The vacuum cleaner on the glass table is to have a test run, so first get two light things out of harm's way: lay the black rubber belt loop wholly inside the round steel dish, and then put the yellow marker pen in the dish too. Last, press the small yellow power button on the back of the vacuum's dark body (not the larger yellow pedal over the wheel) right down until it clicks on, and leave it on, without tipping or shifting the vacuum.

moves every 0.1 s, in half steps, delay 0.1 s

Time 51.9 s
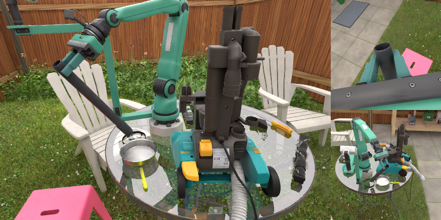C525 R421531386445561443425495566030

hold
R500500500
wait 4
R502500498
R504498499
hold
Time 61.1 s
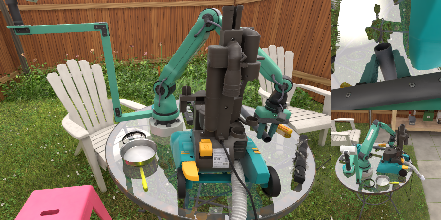C525 R593612411491600504400491502030

R497544495
R496534497
R498530498
R498528500
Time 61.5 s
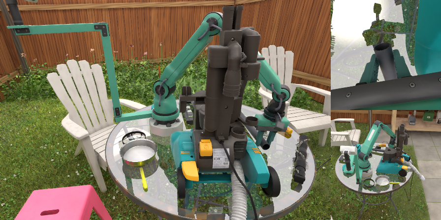C525 R592619410492600504400491502030

R498526498
R500520502
R501512504500500500514
hold
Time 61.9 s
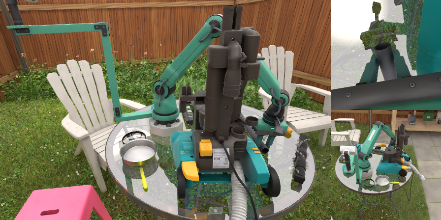C525 R592623409491599505400491502030

hold
hold
hold
hold
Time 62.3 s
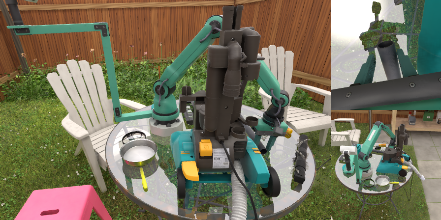C525 R592623410491599505400491502044

R500500500
hold
hold
R500482500
R502462500
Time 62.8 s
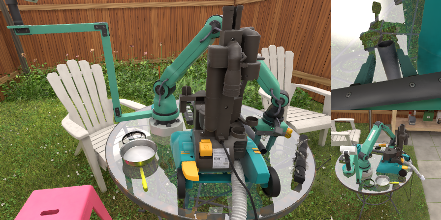C525 R592623410491599505400491502044

R502426500
R504398501
R497374506500498498500
R490364511500494498500
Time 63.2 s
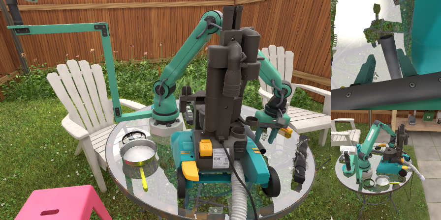C525 R592612410491599505400491502044

R477360521500488498500
R463362529500484498500
R454366536501480496500
R448370539499478496500
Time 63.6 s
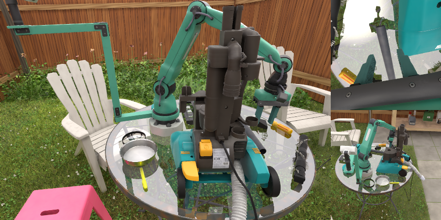C525 R589591413492600504400492496044

R438374537501476496500
R426380534501476496500
R409392527501474496500
R394406517501474496500
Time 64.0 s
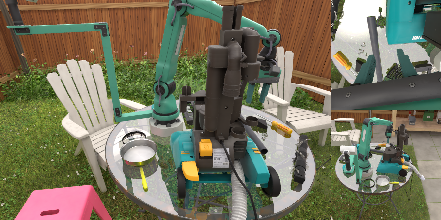C525 R579571419495600503401495484044

R380426505501474496500
R369444495500474498500
R363464486502476498500
R358478479502478498500
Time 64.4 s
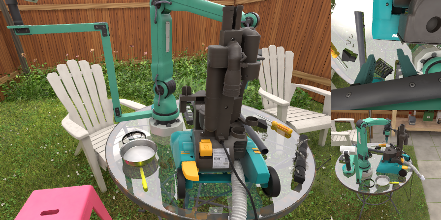C525 R561559420497600502405498470044

R356490473502478498500
R356496473502478498500
R356500473502478498500
R356504473502478498497
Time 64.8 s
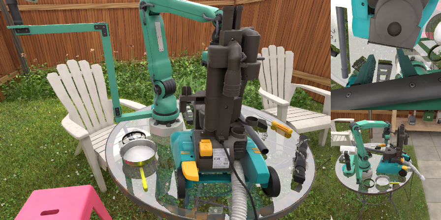C525 R539557416498600502409499459044

R356512475502478498500
R358520479502476498495
R359532483503474496500
R362540488503472496496
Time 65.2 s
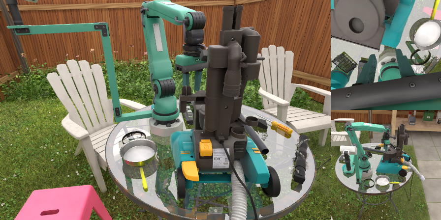C525 R516559412499600503415500448039

R366552491505472497500
R370562493505470497495
R373572498505470495500
R378580502503470494495
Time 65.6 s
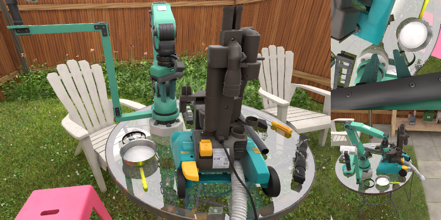C525 R495567411500600505424503435030

R382586505503468492500
R388590508503468492496
R391596512501468492500
R394600517501468492500
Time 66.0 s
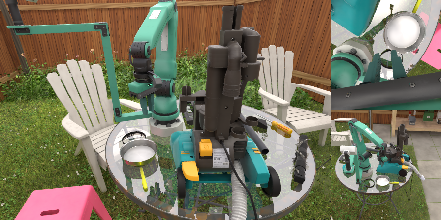C525 R477579412503600508436508424021

R401604526499468492500
R406606533499468492497
R415606540497468492500
R427602544497470492500
